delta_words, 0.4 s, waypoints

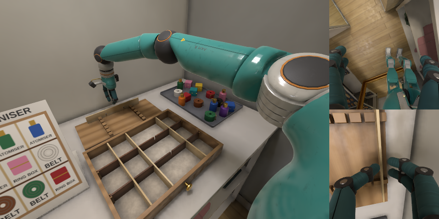R -273 395 643, -12 98 14, -61 -18 77, 13, tips 0 -16 145, 12 15 146, -12 15 146. L -142 264 -283, -1 100 0, -17 0 99, 126, tips 0 75 145, 12 -74 147, -12 -74 147. Base. Camera 1323, -1 58 81, 100 2 0

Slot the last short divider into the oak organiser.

R down 42 near 1 tipaway 0 close 1t500501500i500500500m500500500 L right 0 B500500500
